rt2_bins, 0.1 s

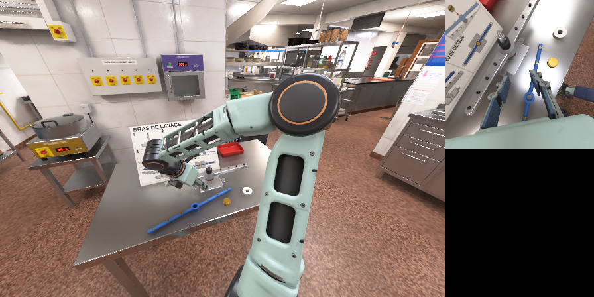R 445 -68 93, 25 -46 -85, -87 -50 1, 52. Base. Camera -3 88 551, 73 -45 -51, -52 -85 0

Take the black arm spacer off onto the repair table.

0 137 117 136 128 128 138 159 128 128 128
